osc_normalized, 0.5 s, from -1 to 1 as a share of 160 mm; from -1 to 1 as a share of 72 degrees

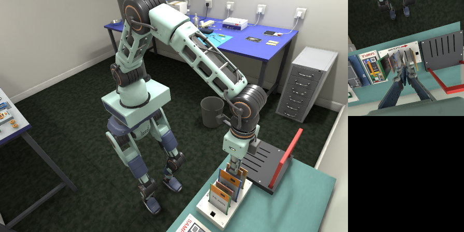R 578 -2 157, 0 0 -100, -5 100 0, 1. Base. Camera 733 -361 746, -57 47 -67, 71 70 -10

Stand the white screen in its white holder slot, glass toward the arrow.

[0.003, 0.000, -0.096, 0.000, 0.000, 0.000, 1.00, 0.000, 0.000, 0.000]
